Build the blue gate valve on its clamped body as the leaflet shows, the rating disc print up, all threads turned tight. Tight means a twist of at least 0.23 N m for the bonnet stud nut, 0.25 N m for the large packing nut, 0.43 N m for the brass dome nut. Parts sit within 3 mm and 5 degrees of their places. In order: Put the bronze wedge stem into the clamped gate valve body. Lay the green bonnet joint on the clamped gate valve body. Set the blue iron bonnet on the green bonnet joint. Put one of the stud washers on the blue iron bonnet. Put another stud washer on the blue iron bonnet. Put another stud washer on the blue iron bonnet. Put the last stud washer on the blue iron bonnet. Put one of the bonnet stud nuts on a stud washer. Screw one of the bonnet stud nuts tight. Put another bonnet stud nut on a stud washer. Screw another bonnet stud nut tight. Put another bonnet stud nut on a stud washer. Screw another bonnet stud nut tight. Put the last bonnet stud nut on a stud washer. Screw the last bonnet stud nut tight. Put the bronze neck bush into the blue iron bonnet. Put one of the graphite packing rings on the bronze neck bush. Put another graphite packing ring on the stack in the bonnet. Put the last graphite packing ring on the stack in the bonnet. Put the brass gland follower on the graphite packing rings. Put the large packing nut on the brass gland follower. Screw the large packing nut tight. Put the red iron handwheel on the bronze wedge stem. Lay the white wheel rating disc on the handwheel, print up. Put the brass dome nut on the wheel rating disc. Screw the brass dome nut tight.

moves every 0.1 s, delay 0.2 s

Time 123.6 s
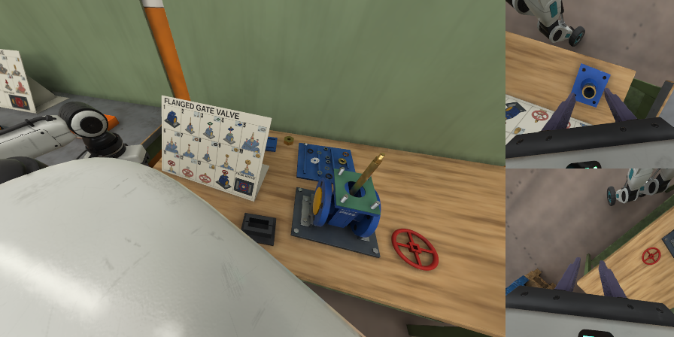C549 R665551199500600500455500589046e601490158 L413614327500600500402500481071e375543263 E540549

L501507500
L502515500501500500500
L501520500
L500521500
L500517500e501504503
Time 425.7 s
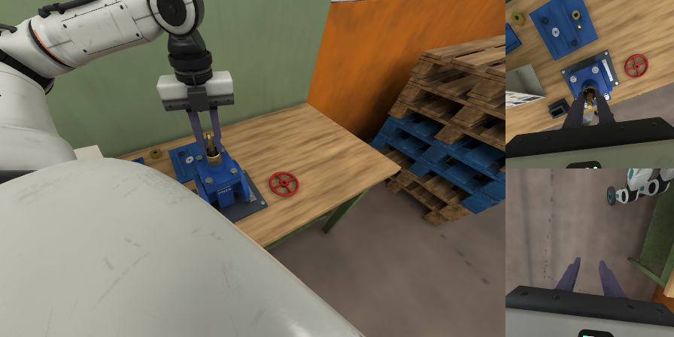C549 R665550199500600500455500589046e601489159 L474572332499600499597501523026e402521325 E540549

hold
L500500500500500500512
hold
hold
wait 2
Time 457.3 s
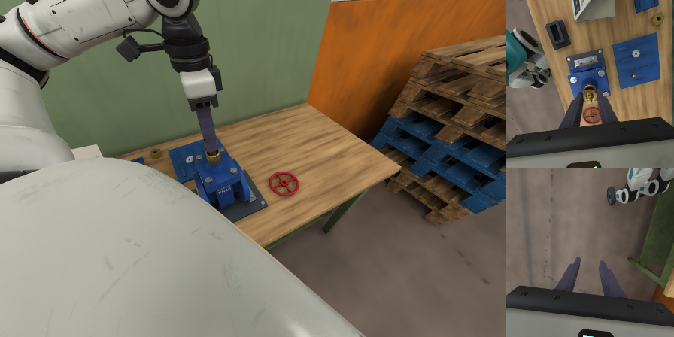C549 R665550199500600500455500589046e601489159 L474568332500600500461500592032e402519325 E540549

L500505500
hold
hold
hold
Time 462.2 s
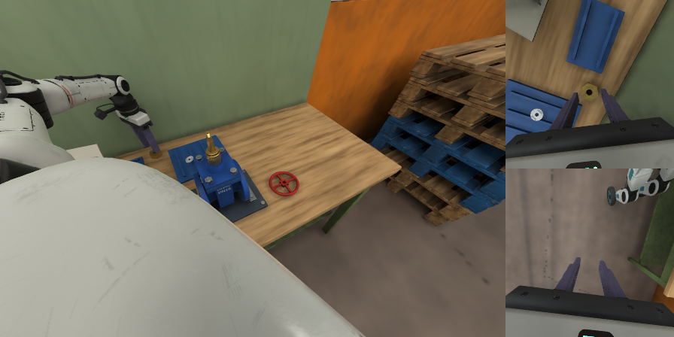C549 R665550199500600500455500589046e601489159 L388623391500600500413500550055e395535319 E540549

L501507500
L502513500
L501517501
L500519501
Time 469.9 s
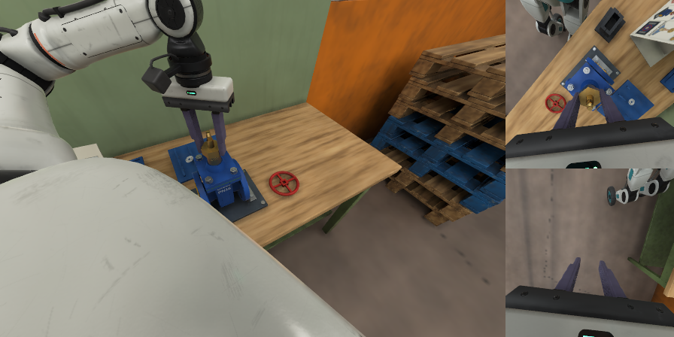C549 R665550199500600500455500589046e601489159 L474572332500600500401500517046e402522325 E540549

L500500501500545500500e500496499
L500500501500554500500
L500500501500554500500
L500500501500554500500
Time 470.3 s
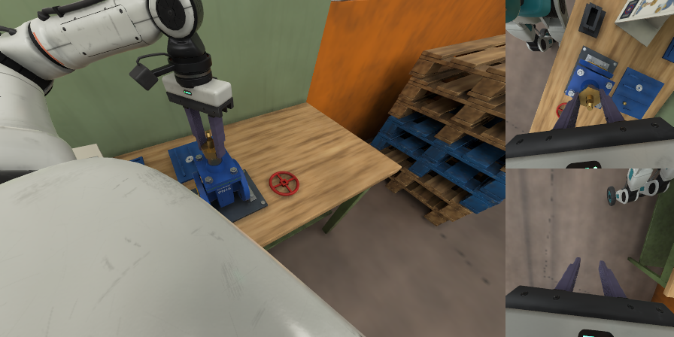C549 R665550199500600500455500589046e601489159 L474572332500600500417500556046e401522325 E540549

L500500501500555500500
L500500501500555500500
L500500501500554500500
L500500501500554500500
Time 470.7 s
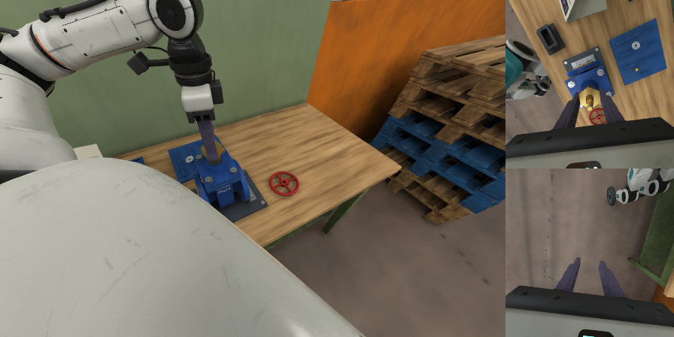C549 R665550199500600500455500589046e601489159 L474572332500600500485500599046e402522325 E540549

L500500501500554500500e499498499
L500500500500554500500
L500500500500554500500
L500500500500555500500
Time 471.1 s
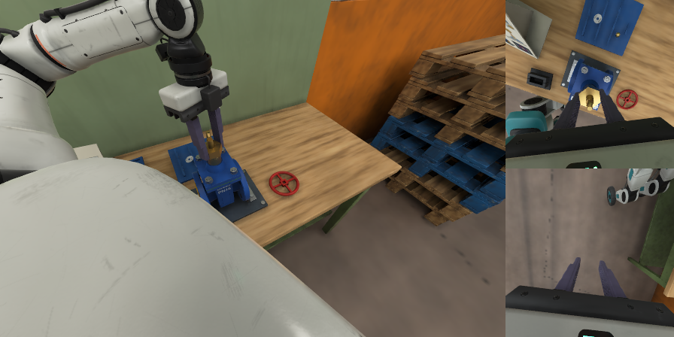C549 R665550199500600500455500589046e601489159 L474572332500600500561500579046e402522325 E540549

L500500500500555500500
L500500500500554500500
L500500500500554500500e499498499
L500500500500554500500
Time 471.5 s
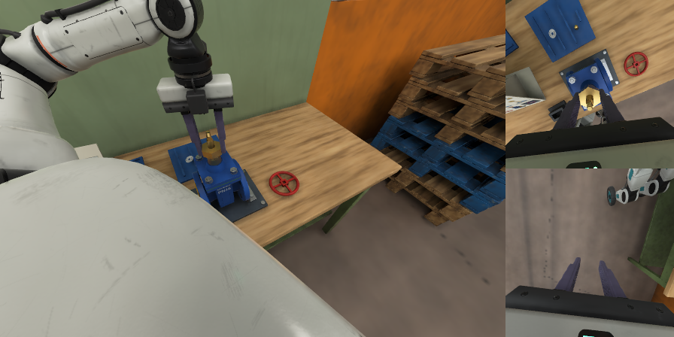C549 R665550199500600500455500589046e601489159 L474572332500600500600500509046e402523325 E540549

L500500500500554500500
L500500500500555500500
L500500501500551500514
L500500501500532500500
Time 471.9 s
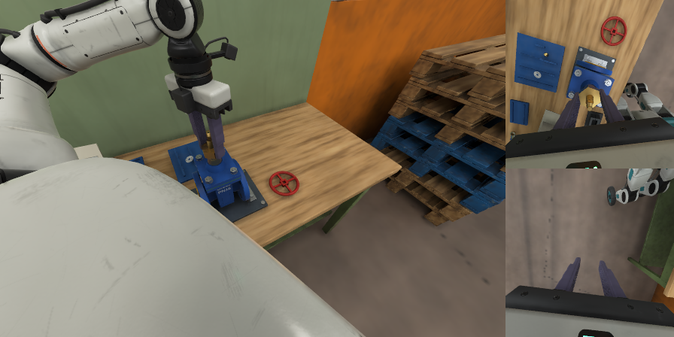C549 R665549199500600500455500589046e601489159 L474572332500600500581500442046e402523325 E540549

hold
hold
hold
L500500499500500500500
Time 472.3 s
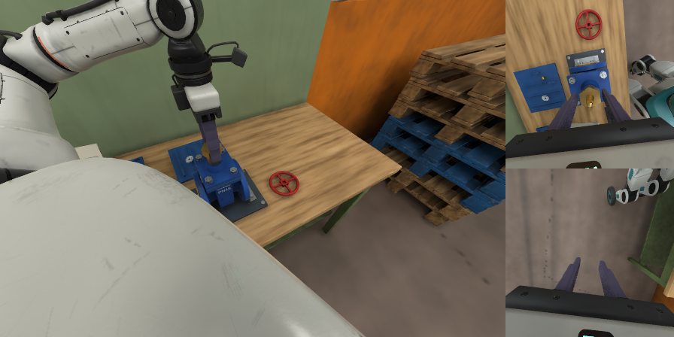C549 R665549199500600500455500589046e601489159 L474572332500600500544500410060e402523325 E540549

hold
hold
hold
L500500500500478500500
L500500500500455500500
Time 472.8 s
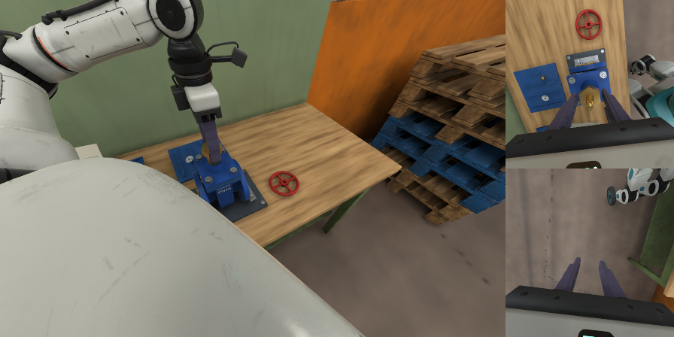C549 R665549199500600500455500589046e601489159 L474572332500600500544500410060e402523325 E540549

L500500500500447500500e499497499
L500500500500447500500
L500500500500447500500
L500501500499446500500
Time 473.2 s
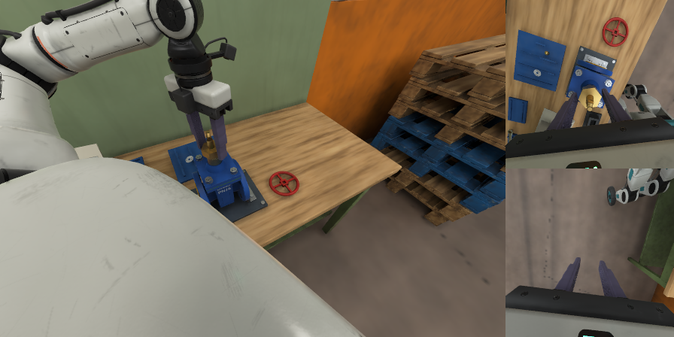C549 R665550199500600500455500589046e601489159 L474572332500600500588500453060e402523325 E540549

L500500500500446500500
L500500500500447500500
L500500500500447501500e500497500
L500500500500446500500
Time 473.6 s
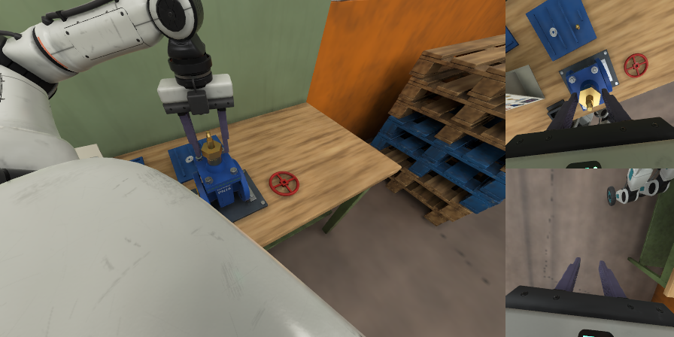C549 R665550199500600500455500589046e601489159 L474573332500600500595500532060e402523325 E540549

L500500500500446500500
L500500500500447500500
L500500500500447500500e500497499
L500500500500447500500
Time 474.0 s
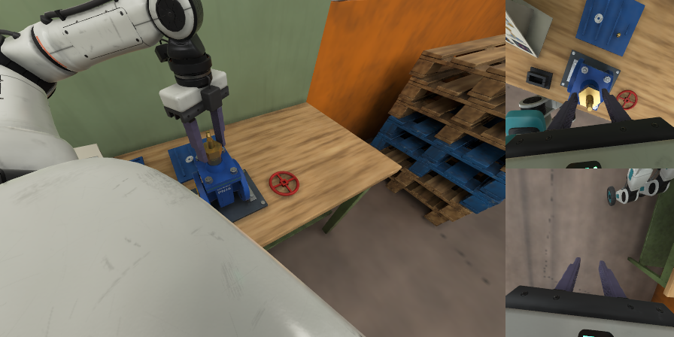C549 R665550199500600500455500589046e601489159 L474573332500600500543500590060e402523325 E540549

L500499500500446500500
L499500500499446500500
L500501500499447500500
L500500500500447500500e500496499
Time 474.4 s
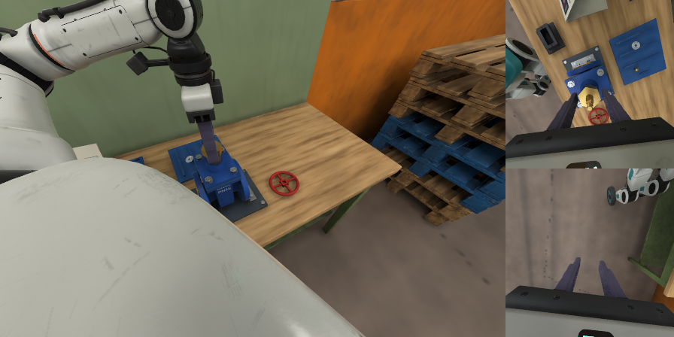C549 R665549199500600500455500589046e601489159 L474572332500600500464500593060e401522325 E540549

L500499500500446501500
L500500500500446500500
L500501500500447500500
L500500500500447500500
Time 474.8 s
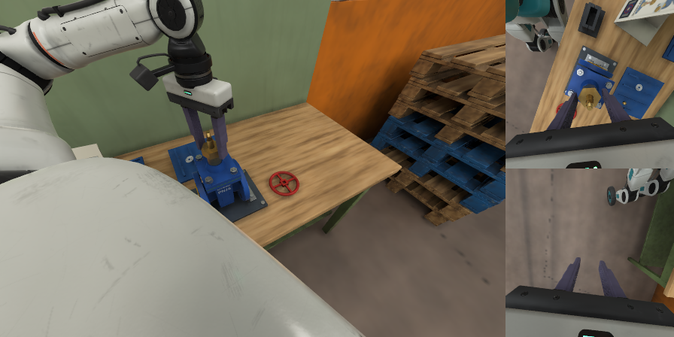C549 R665550199500600500455500589046e601489159 L474572332500600500408500539060e401521325 E540549

L500500500500447500500
L500500500500446500500
L500500500500446500500e499498499
L500500500500450500500
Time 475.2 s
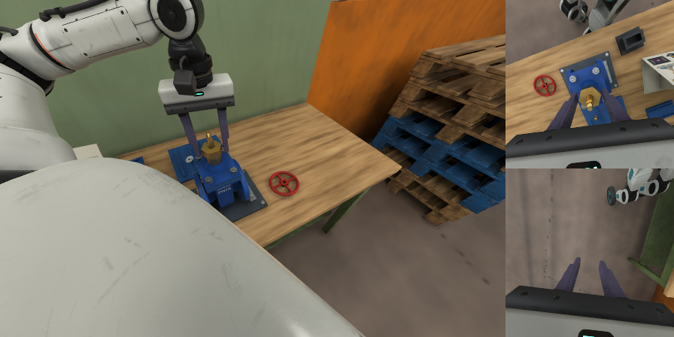C549 R665550199500600500455500589046e601489159 L474573332500600500408500461060e402522325 E540549

L500499500500469500500
L500500500
hold
L500500500500500500482
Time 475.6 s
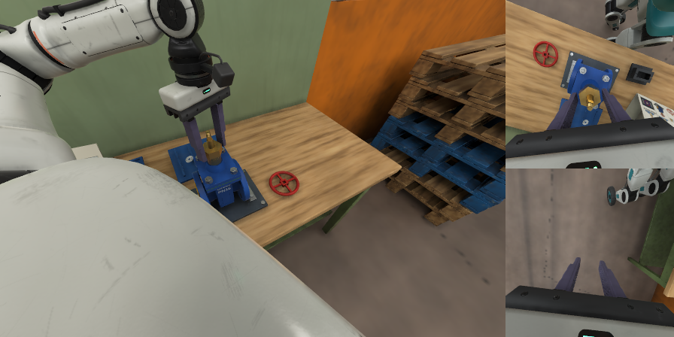C549 R665549199500600500455500589046e601489159 L474572332500600500445500417060e402521325 E540549

hold
hold
hold
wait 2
L500500500500504499500
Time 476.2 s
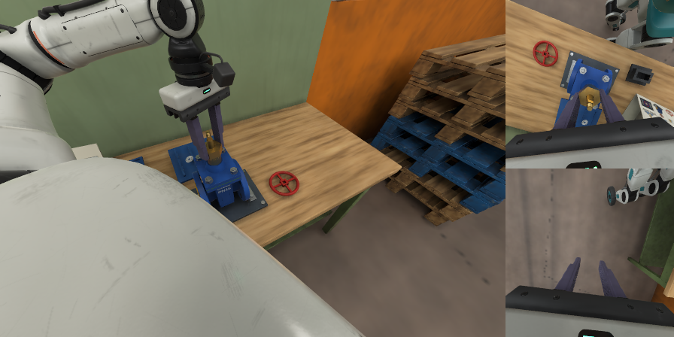C549 R665549199500600500455500589046e601489159 L474572332499600500445499417046e402521325 E540549

L500500500500523499500
L500500500500542500500
L500500500500551500500e500499500
L500500500500554500500
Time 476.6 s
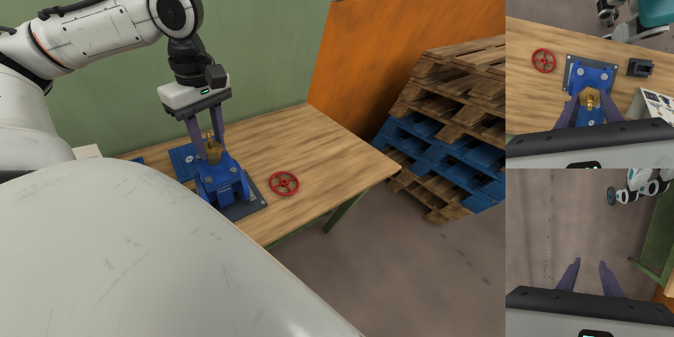C549 R665549199500600500455500589046e601489159 L474572332500600500427500432046e401521325 E540549

L500500500500554500500
L500500500500554500500
L500500500500554500500e498499499
L500500500500553500500
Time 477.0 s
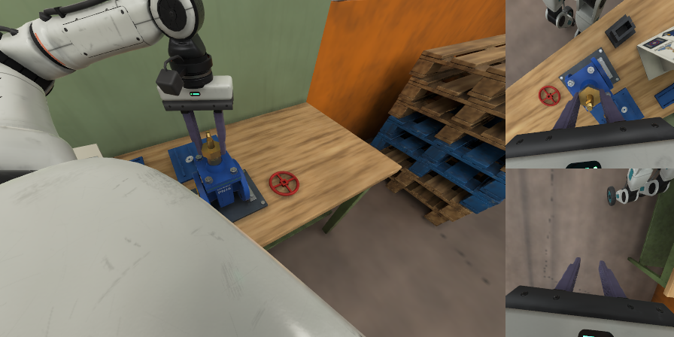C549 R665550199500600500455500589046e601489159 L474572332500600500400500505046e402522325 E540549

L500500500500553500500
L500500500500554500500
L500500500499554500500
L500500500499554500500
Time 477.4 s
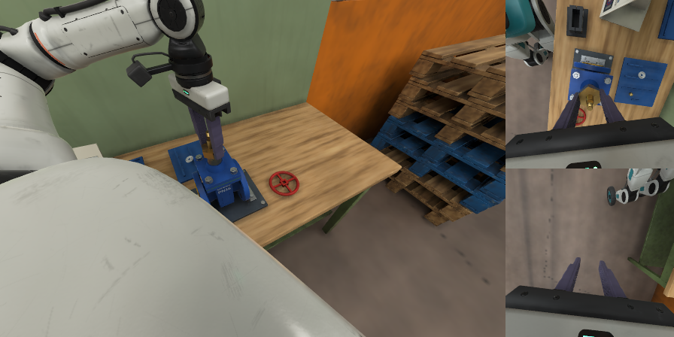C549 R665549199500600500455500589046e601489159 L474572332500600500434500575046e402522325 E540549

L500500500500554500500e499498499
L499500501499553500500
L500500501499553500500
L500500501499554500500
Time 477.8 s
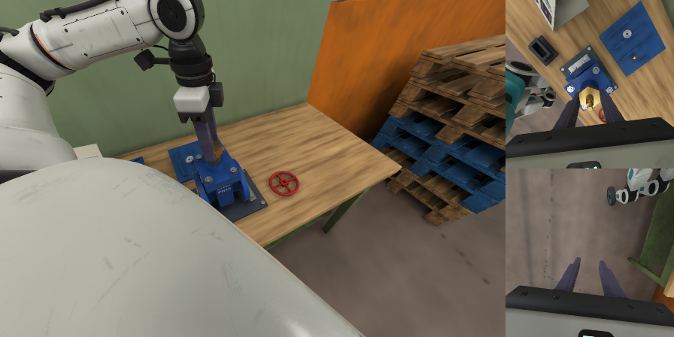C549 R665550199500600500455500589046e601489159 L474573332500600500510500600046e402522325 E540549

L500500501499554500500
L500500501499553500500
L500500501499553500500
L500500501499554500500e499497499
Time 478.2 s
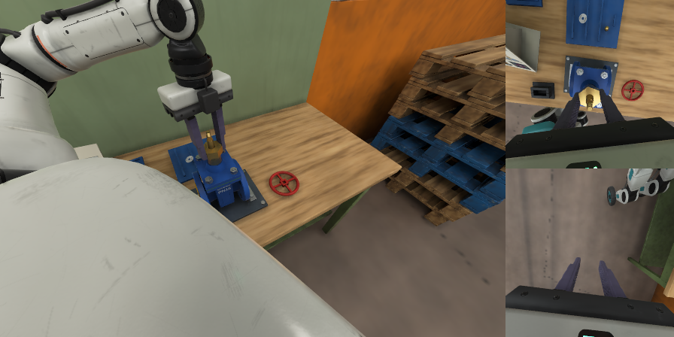C549 R665550199500600500455500589046e601489159 L474573332500600500578500562046e402523325 E540549

L500500501499554500500
L500500501500554500500
L500500501500553500500
L500500501500553500500
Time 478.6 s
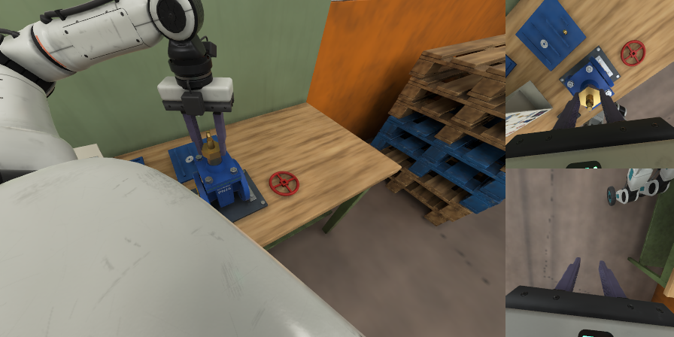C549 R665550199500600500455500589046e601489159 L474573332500600500599500486046e402522325 E540549

L500500501500554500500
L500500501500550500514
L500500501500531500500
L500500501500511500500
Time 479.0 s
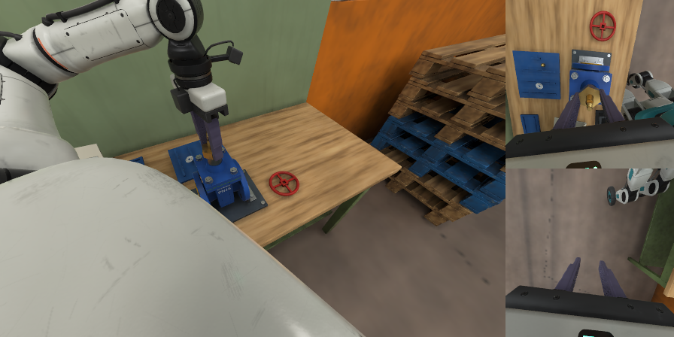C549 R665550199500600500455500589046e601489159 L474573332500600500567500425046e402523325 E540549

hold
hold
hold
hold
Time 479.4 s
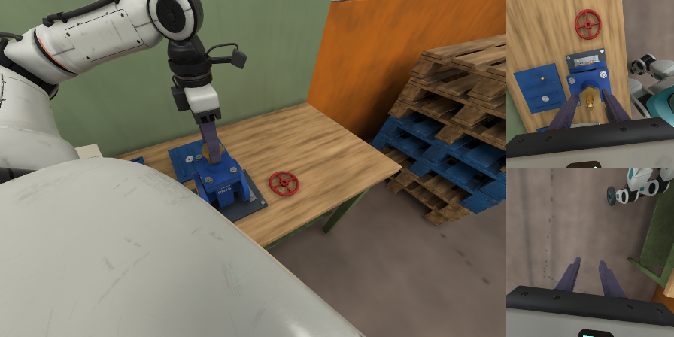C549 R665550199500600500455500589046e601489159 L474573332500600500543500410060e402524325 E540549

hold
L500500500500478500500
L500500500500456500500e500497499
L500500500500447500500
L501500500500446500500
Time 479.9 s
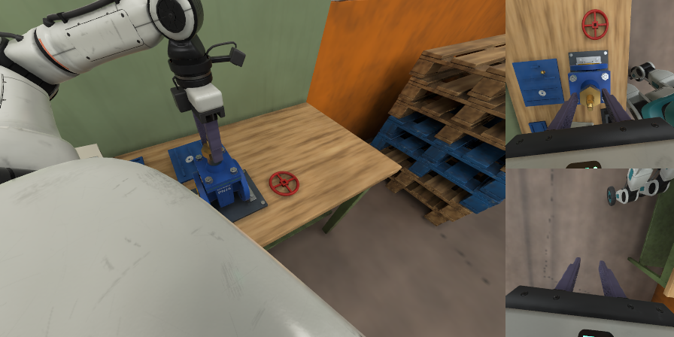C549 R665550199500600500455500589046e601489159 L474573332500600500562500422060e402524325 E540549

L500501500500446500500
L500500500500447500500
L500500500500447500500e500496499
L500500500500446500500
